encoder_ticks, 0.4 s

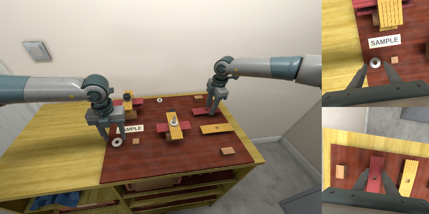R joints 102 49 -114 93 -83 75 -49, 639 -357 45, 0 0 -100, -100 0 0, 48. L joints 96 37 -100 122 -89 82 -95, 498 143 68, 0 0 -100, 0 -100 0, 62. Torso joints 696. Base. Camera 139 -12 557, 73 -10 -67, -13 -99 0
3205,2611,755,3106,1103,2902,1492,48,3143,2468,909,3438,1031,2983,964,62,696,0,0,2048

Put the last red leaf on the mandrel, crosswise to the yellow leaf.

3260,2605,780,3172,1130,2954,1560,47,3143,2469,909,3438,1031,2983,964,62,696,0,0,2048
